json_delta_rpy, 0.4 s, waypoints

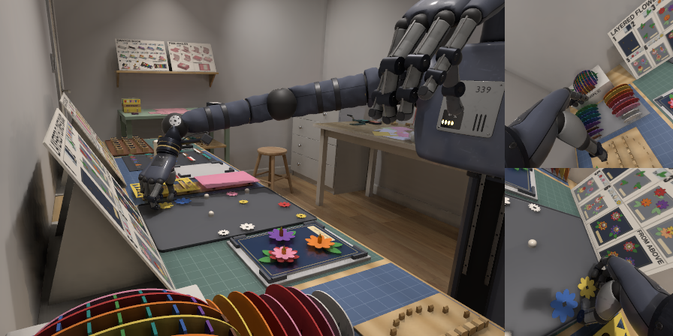R 690 -403 6, 0 0 -100, 71 71 0, 29, tips 16 17 107, 16 77 108, 7 43 74, -9 40 66, -21 39 59. L 563 206 315, 0 0 -100, -100 0 0, 96, tips 15 12 123, 21 -106 124, 4 -106 125, -13 -107 122, -28 -104 102. Base. Camera 896 445 345, -46 -85 -26, -88 48 2

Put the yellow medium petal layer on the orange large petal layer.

{"right": {"position": {"x": 0.2, "y": -0.1, "z": -4.2}, "grip": 0.29, "thumb": {"thumb_x": 0.0, "thumb_y": 2.0, "thumb_z": 0.0}, "index": {"index_x": 0.0, "index_y": -2.1, "index_z": 0.0}, "middle": {"middle_x": 0.0, "middle_y": 0.0, "middle_z": 0.1}, "ring": {"ring_x": 0.0, "ring_y": 0.1, "ring_z": -0.3}, "little": {"little_x": 0.2, "little_y": 0.1, "little_z": 0.0}}, "left": {"position": {"x": -0.2, "y": 0.1, "z": 0.1}}}
